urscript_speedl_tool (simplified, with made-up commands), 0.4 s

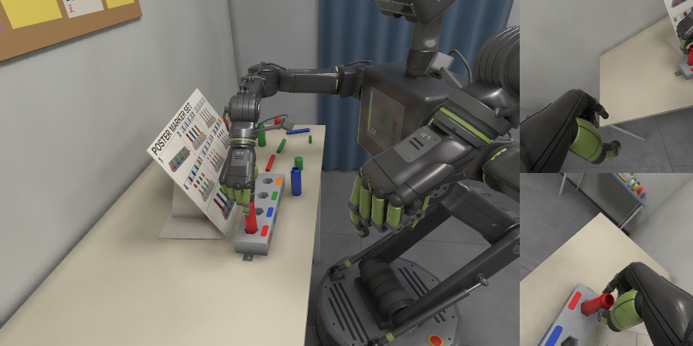R -66 482 627, -1 100 0, -19 0 -98, 11, tips 15 29 124, 15 65 125, 7 45 63, -10 42 56, -22 42 51. L 136 298 329, 0 100 1, 99 0 12, 26, tips 16 -18 124, 15 -76 125, 6 -44 74, -10 -40 66, -22 -39 60. Base. Camera 599, -4 53 85, 100 8 0

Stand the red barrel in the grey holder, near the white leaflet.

right: speedl(in_tool([-0.001, -0.001, 0.072, 0.00, 0.00, 0.00]), a=5)
right: rq_move(255)
right: set_thumb([0.000, 0.000, 0.000])
right: set_index([0.000, 0.000, 0.000])
right: set_middle([0.000, 0.000, 0.000])
right: set_ring([0.000, 0.000, 0.000])
right: set_little([0.000, 0.000, 0.000])
left: speedl(in_tool([0.000, 0.000, 0.000, 0.00, 0.00, 0.00]), a=5)
left: rq_move(185)
left: set_thumb([0.000, 0.000, 0.000])
left: set_index([0.000, 0.000, 0.000])
left: set_middle([0.000, 0.000, 0.000])
left: set_ring([0.000, 0.000, 0.000])
left: set_little([0.000, 0.000, 0.000])
set_base([0.000, 0.000, 0.000])
